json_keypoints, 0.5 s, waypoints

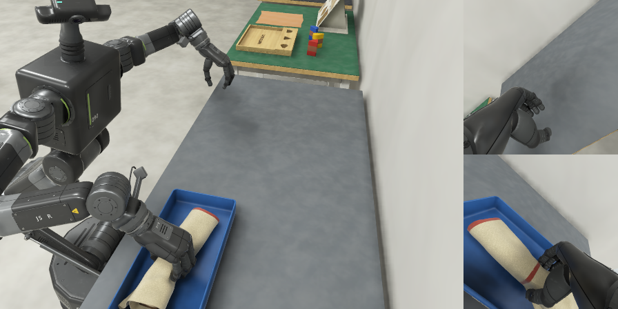R 509 -436 31, 1 0 -100, 100 9 1, 40, tips 18 7 124, 21 63 126, 4 61 127, -12 59 122, -28 56 109. L 414 248 118, 0 0 -100, -100 0 0, 37, tips 15 -21 124, 21 -73 126, 4 -73 125, -12 -72 122, -28 -75 109. Base. Camera 723 -878 690, -17 78 -60, 97 24 3
{"right": {"points": [508.2, -435.9, 150.9, 479.0, -438.8, 30.8, 538.8, -433.3, 31.1], "thumb": [17.9, 7.1, 124.4], "index": [20.9, 63.2, 125.7], "middle": [3.6, 61.0, 127.0], "ring": [-12.4, 59.0, 122.2], "little": [-28.0, 56.0, 109.5]}, "left": {"points": [413.4, 248.6, 238.0, 385.6, 248.4, 117.9, 442.4, 248.3, 118.1], "thumb": [15.1, -20.9, 124.3], "index": [20.8, -72.7, 125.6], "middle": [3.8, -72.6, 125.5], "ring": [-12.4, -72.4, 121.8], "little": [-27.5, -74.6, 109.4]}, "base": [0.0, 0.0, 0.000]}

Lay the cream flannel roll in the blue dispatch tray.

{"right": {"points": [507.3, -435.9, 149.4, 472.8, -439.4, 29.2, 543.4, -432.7, 29.7], "thumb": [14.8, 7.3, 124.4], "index": [21.0, 84.0, 126.1], "middle": [3.6, 84.3, 126.1], "ring": [-13.0, 83.5, 122.7], "little": [-30.1, 83.6, 110.2]}, "left": {"points": [413.5, 248.9, 237.9, 385.6, 248.4, 117.7, 442.5, 248.3, 118.0], "thumb": [15.2, -21.0, 124.3], "index": [20.8, -72.8, 125.6], "middle": [3.6, -73.0, 125.8], "ring": [-12.4, -72.5, 121.8], "little": [-27.1, -74.4, 108.9]}, "base": [0.0, 0.1, 0.000]}
